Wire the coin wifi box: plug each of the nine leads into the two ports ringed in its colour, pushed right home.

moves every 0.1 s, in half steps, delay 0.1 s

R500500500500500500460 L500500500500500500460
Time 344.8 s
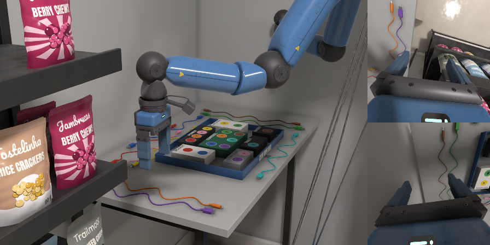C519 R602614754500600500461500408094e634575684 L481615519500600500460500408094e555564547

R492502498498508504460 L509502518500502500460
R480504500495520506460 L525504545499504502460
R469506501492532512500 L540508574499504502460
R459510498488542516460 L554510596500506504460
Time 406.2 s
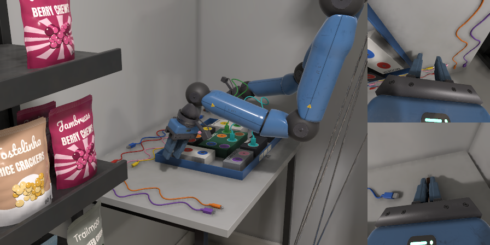C519 R523661775424550540547500588011e616601695 L487647601463592512426478437033e583610570

R502466496507492494500
R507454486514480489500
R513444473519468483500
R518438458526464477500
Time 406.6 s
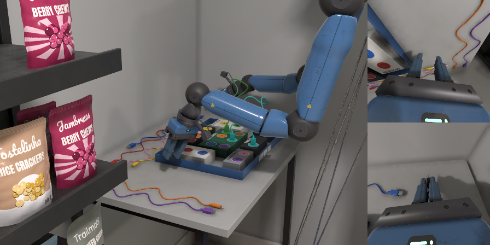C519 R524653773423553536536490593011e618603693 L487647601463592512425478437033e583610570

R518432447532462475500
R518432438534462474500
R518434433536464475500
R519436427536464475500
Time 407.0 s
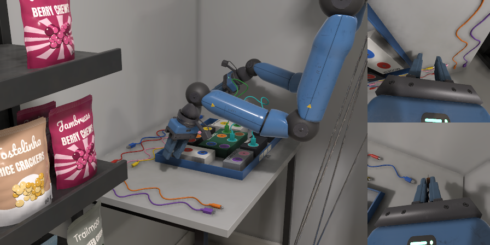C519 R528639761425560528505462593011e624607685 L487647601463592512426478437033e583610570

R518436424536464475500
R517436422537464473500
R518436420537464473500
R518438420536464475500
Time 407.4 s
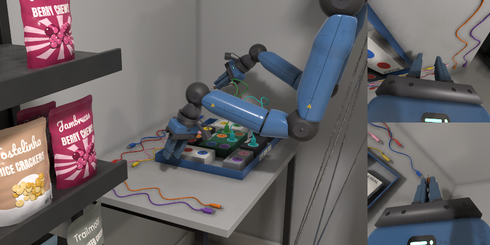C519 R533624744431567527472440575011e629609677 L487647601463592512426478437033e583610570

R517440417536464475500
R518442415536464475500
R519444414536462475500
R519448414536462475500
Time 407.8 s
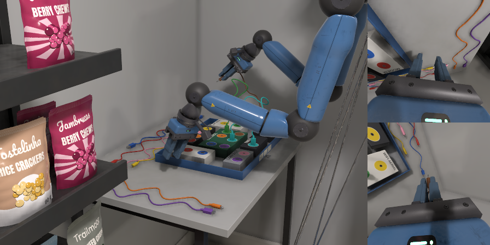C519 R537611726437572529443432545011e631610672 L487647601463592512426478437033e583610570

R519450412536462475500
R519454412535460477500
R519460412535460477500
R520472410535460477500
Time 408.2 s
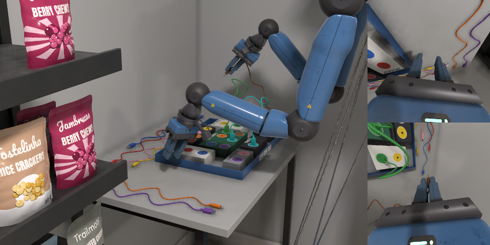C519 R541601709441574531425435512011e632611668 L487647601463592512426478437033e583610570

R520488410533460476500
R519520414531460472500
R515552421526460468500
R514580432522464466500
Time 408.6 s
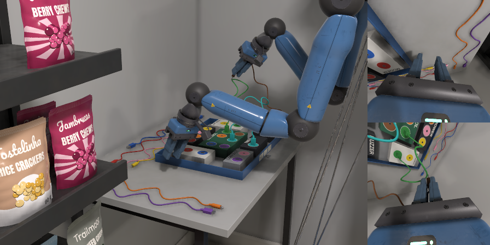C519 R546600690446577534416453473010e634611664 L487647601463592512426478437033e583610570

R514600442520470467500
R511610452518470466500
R511610459517470468500
R509604467515476474500
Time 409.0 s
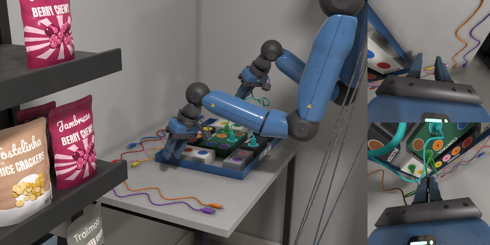C519 R549624675460584536419485444010e642612663 L487647601463592512426478437033e583610570

R507594477510482478500
R503570488506488487500
R502548496502494496500
R501524498
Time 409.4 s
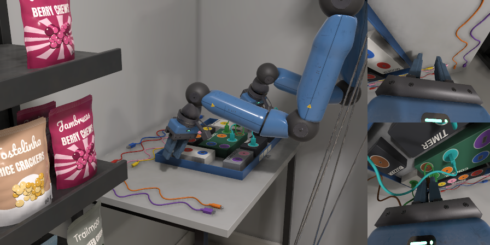C519 R551642671467586538425501433010e646612664 L487647601463592512426478437033e583610570

R500506500
hold
hold
hold
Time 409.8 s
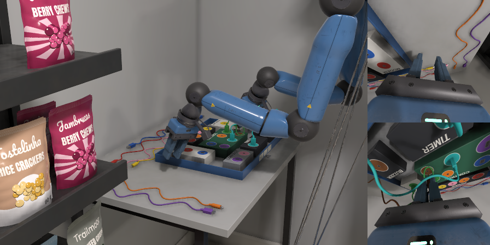C519 R551644671467587537426500433010e647612664 L487647601463592512426478437033e583610570

hold
R502510501
R504520502
R504520502
R503514499
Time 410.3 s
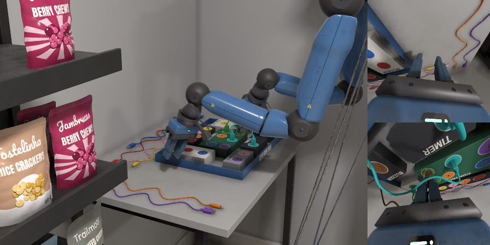C519 R551646671467587537425500433010e647611664 L487647601463592512426478437033e583610570

R501512498498500499500
R501512498
R501510498
hold
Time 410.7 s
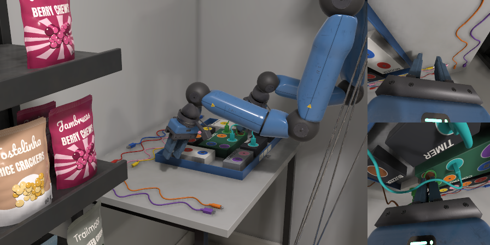C519 R551649671467587537425500433010e648611664 L487647601463592512426478437033e583610570

hold
hold
R501516498
R502526496497500496500
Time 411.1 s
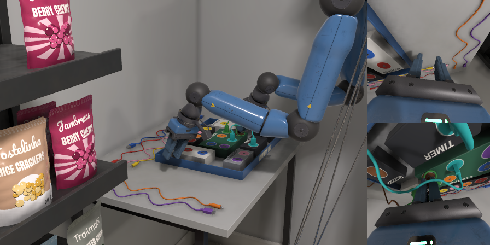C519 R551649671466586537425500433010e648611664 L487647601463592512426478437033e583610570

R504526497
R501524498
R501522498495498496500
R503520499
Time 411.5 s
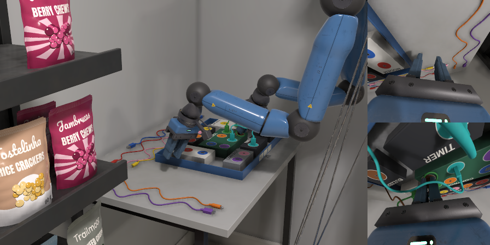C519 R551651671466586538425500434010e648611664 L487647601463592512426478437033e583610570

R503512499
R500504500497500496500
R500500500
R500498500
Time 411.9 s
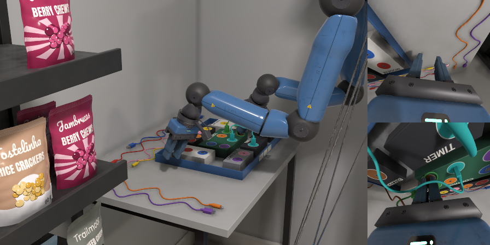C519 R551651671467587537425500433010e648612664 L487647601463592512426478437033e583610570

hold
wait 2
R498498499500500500515
hold
hold
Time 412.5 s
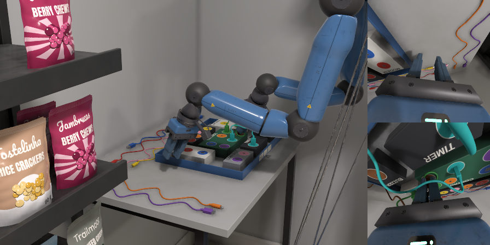C519 R551651671468587537425501433010e648611664 L487647601463592512426478437033e583610570

hold
hold
hold
R503498499498500499500 L502498496
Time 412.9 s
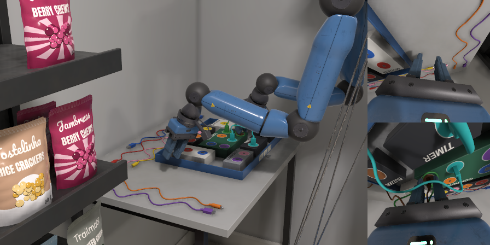C519 R551650671468587537425500433025e647611664 L487647601463592512426478437033e583610570

R506484496494500495500 L507488481499496497500
R508470493486500487500 L512476461498490495500
R509468491477500478500 L516464441499486493500
R506466492473502474500 L520454430500484491500
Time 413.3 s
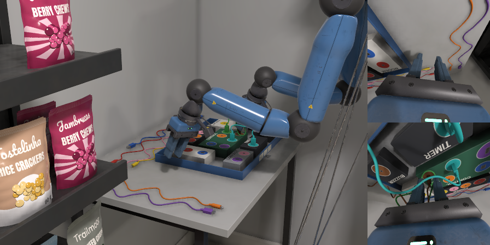C519 R552647670472591532425500433025e645612664 L488644596464593510427479435033e584610569

R493440506476500484500 L520452430498484490500
R478414523483498499500 L518456433497484492500
R470400535491498518500 L517462446498488495500
R465394537498500532505 L513472462498490495500
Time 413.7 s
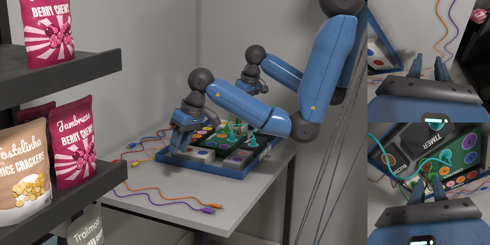C519 R549631672480597514426494433025e633611663 L493633579469595505436483425033e583610567

R468388529503498537500 L508484479
R468388525505498536500
R451416534503500526500
R430450549502500514500
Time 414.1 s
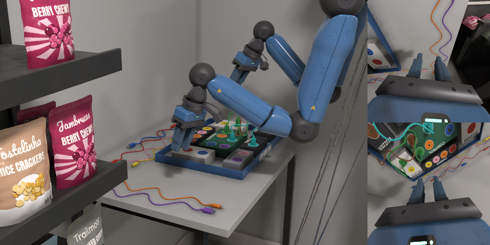C519 R542607679455588515431476432030e628610665 L495630576471596503438484424033e583610566

R421486560498500504500
R422512563495500497500
R436520552495500497500
R456518537496500498500
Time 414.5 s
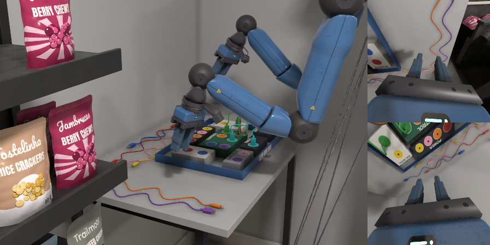C519 R525605692453587513431473432030e613606670 L494631576471596503438484424033e583610566

R478510518
hold
hold
hold
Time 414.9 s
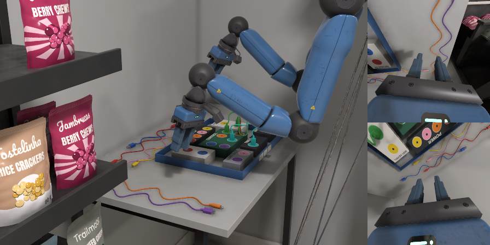C519 R521607696454588512431473433030e609604673 L494630576471596503438484424033e582610566

hold
B500502494
B500506484
B500510473
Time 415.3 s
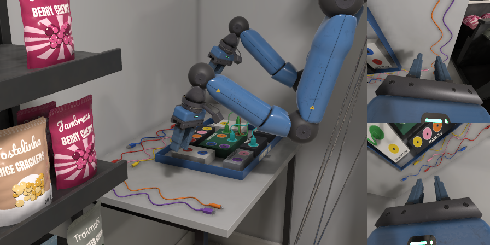C519 R522607697454588513430473434030e609604673 L494630577471596503437483424033e582610567

B499514462
B499517452
B500520444
B500522438
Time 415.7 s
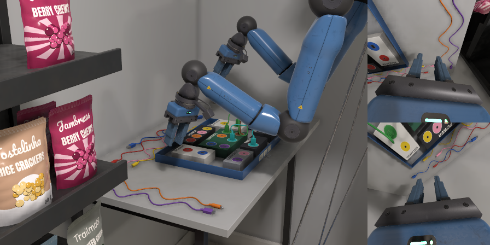C519 R532607705456588518422473443030e615604670 L489630590472596507427484433033e576610568

B500525432
B501526427
B501527425
B500527424
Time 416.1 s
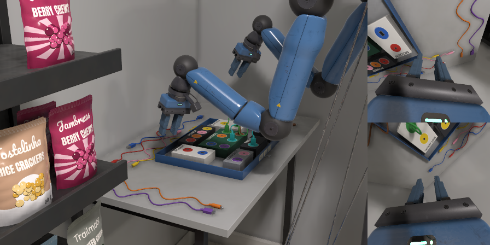C519 R548607715460588526413473459030e624604665 L484630610474596512416483448033e564610573

B500526426
B501525428
B500524432
B500522438
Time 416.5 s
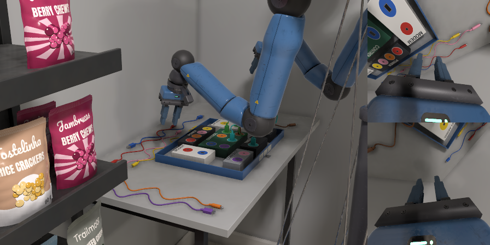C519 R573607723468588536405473482030e633604656 L484630638478596519406484471033e553610581

B500519446
B500516455
B499513464
B500509474
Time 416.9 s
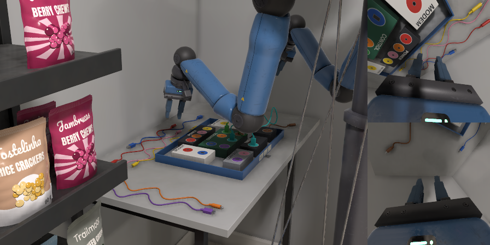C519 R589607725474588540404473498030e638604649 L488631655481596522402484487033e547610588

B500505486
hold
hold
hold
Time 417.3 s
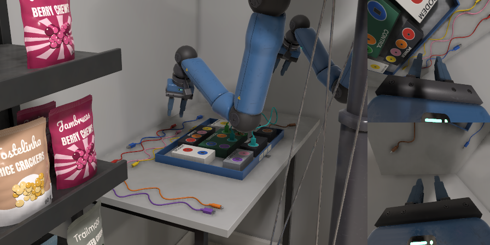C519 R593607725476588541404473501030e639604646 L489630659482596522402484490033e545610590

hold
hold
hold
R503506495502490492500
R506514492503476484500
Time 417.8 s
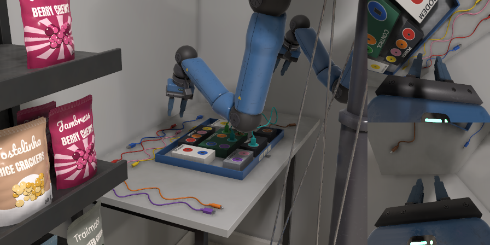C519 R593607725476588541404473501030e639604647 L489630659482596523402484490033e545610590

R509520486504466478500
R509524485505460471500
R510526483504458469500
R513526482504456469500
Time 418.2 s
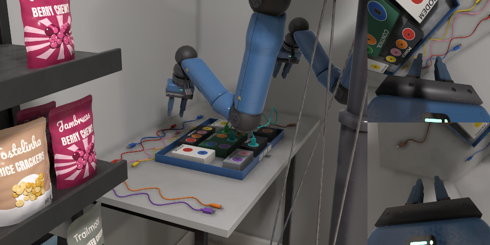C519 R594611723481590539403490477030e639605645 L489630659482596523402484490033e545610590

R512526484504454469500
R510526483504454469500
R510526483504454469500
R512524484503454470500
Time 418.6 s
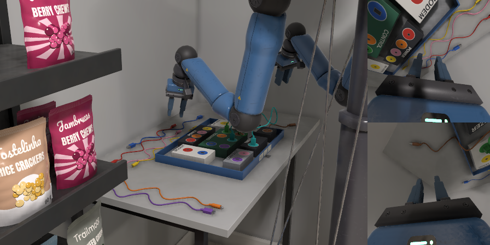C519 R597617719490593536418513445030e640606642 L489630659482596523402484490033e545610590

R512524484503454470500
R512524484502454468500
R512524484502454468500
R512522484501454470500
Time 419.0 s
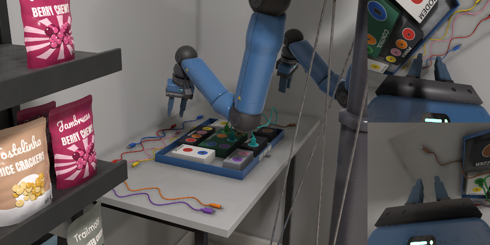C519 R600623715500593536448531421030e641607638 L489630659482596523402484490033e545610590

R512524484501454470500
R512524484502454468500
R512522484502454468500
R511520485501456470500
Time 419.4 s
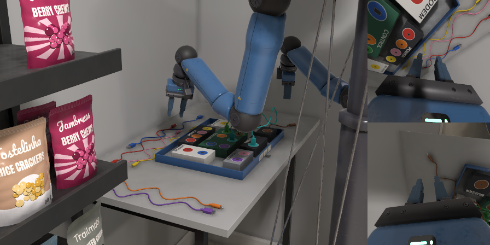C519 R602628712509592539488540409030e643609633 L489630659482596523402484490033e545610590

R511522485501456470500
R511522485502454468500
R511520485502454468500
R511520485499454469500
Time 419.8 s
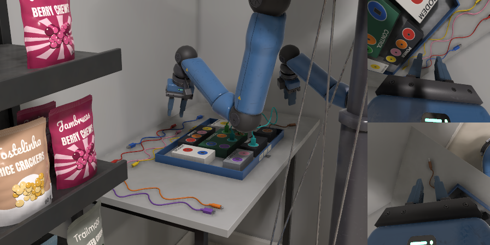C519 R604633709515589544524539411030e646610627 L489630659482596523402484490033e545610590

R512520484499454469500
R511520485500456467500
R511520485500456467500
R511520485499456469500
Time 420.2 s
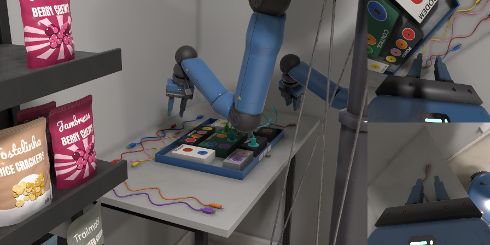C519 R607637705520584550562528427030e650611622 L489630659482596523402484490033e545610590

R509518486499458469500
R510516489500462471500
R507514490499468478500
R506510492499478484500
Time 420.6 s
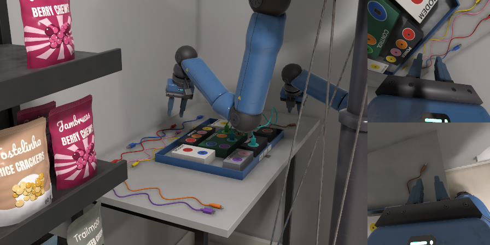C519 R609642702523578558589507455030e655612617 L489630659482596523402484490033e545610590

R504504497500488491500
hold
hold
R502500510503512499500
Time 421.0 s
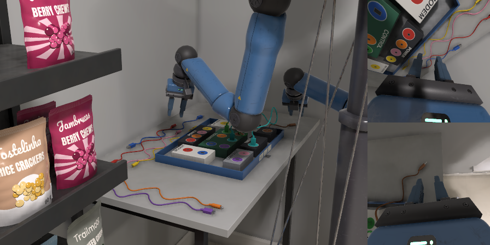C519 R610643701523577560594499466030e657612615 L489630659482596523402484490033e545610590

R506502520504524495500
R506502529506536492500
R505502536507544490500
R502502538510548489500
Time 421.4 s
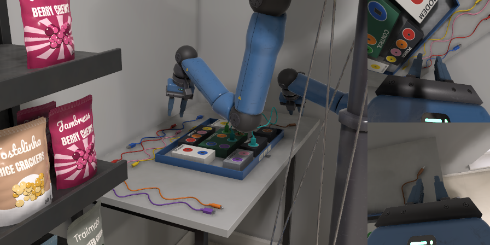C519 R611644705535574558587498450030e651611620 L489630659482596523402483490033e545610590

R495504539511552490500
R487508542512552493500
R482514542512550493500
R485524537510544494500
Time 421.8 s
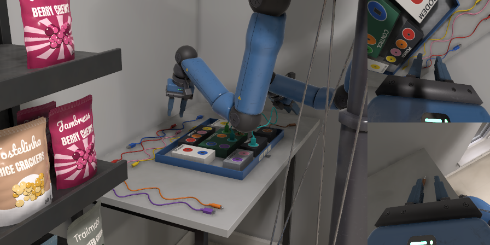C519 R610645714561566544561498421030e634607635 L489630659482596523402483490033e545610590

R493532530507540494500
R509544519504530495500
R520556509503518495500
R519552502501510498500
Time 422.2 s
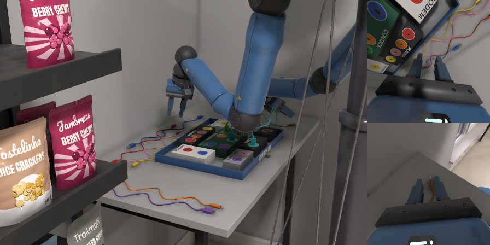C519 R608650721574560529536500407030e620596651 L489630659482596523402484490033e545610590

R509538500
R502522496
hold
hold
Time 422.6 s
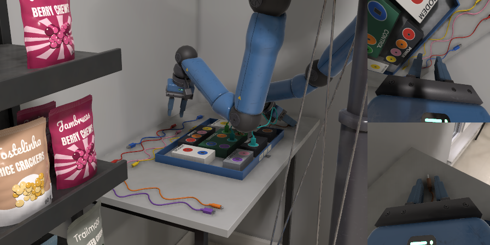C519 R611661722577559524530501405030e617592656 L489630659482596523402483490033e545610590

R500500500
hold
R502502501
R501504503500502500470
R501504503
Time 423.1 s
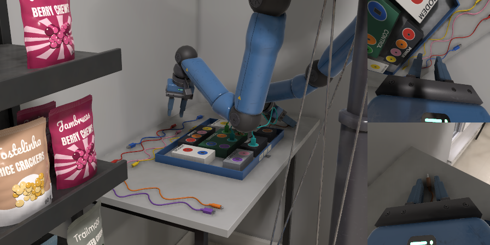C519 R611661722577559525530501405030e617592656 L489630659482596523402484490033e545610590

hold
R500502500500500500500
hold
hold
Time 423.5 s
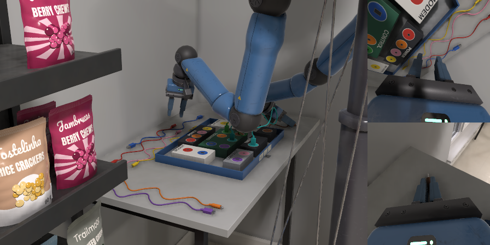C519 R611661722577559524529500404011e616590657 L489630659482596523402484490033e545610590

hold
hold
R500490500501500503500
R497476501502502505500
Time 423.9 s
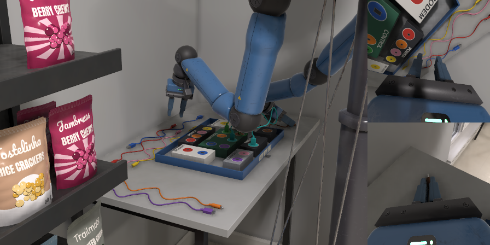C519 R611661722577559524529500404011e616590657 L489630659482596523402484490033e545610590

R495468497504508515500
R491464491505512527500
R489458481505510536500
R486454473505508540500
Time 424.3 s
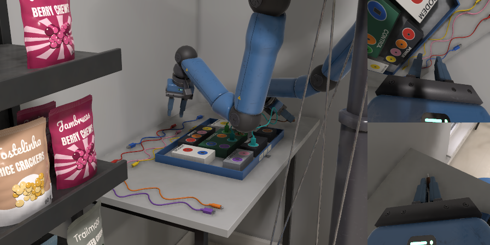C519 R610655721570568522524506403011e622596652 L489631659482596522402484490033e545610590

R484452464506506545500
R483450457506506549500
R480452449507504552500
R478454443507502552500
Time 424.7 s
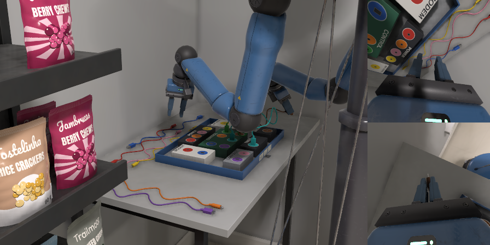C519 R606645713544587522515517403011e633605642 L489630659482596523402484490033e545610590

R478452439504502553500
R476450433500504555500
R473448430496504556500
R471446429492504554500
